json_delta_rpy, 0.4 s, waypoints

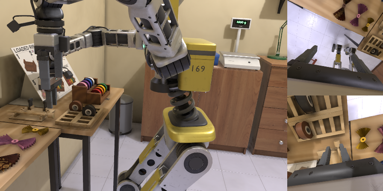R 467 -88 73, -1 0 -100, 14 99 0, 29. L 363 233 269, 0 0 -100, 0 -100 0, 110. Base. Camera 160 914 458, -6 -95 -31, -100 4 6

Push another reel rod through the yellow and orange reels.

{"right": {"position": {"x": 1.7, "y": 6.9, "z": -10.8}, "rotation": {"roll": 0.1, "pitch": -0.4, "yaw": -0.2}}, "left": {"position": {"x": -0.2, "y": -0.1, "z": -0.2}}}
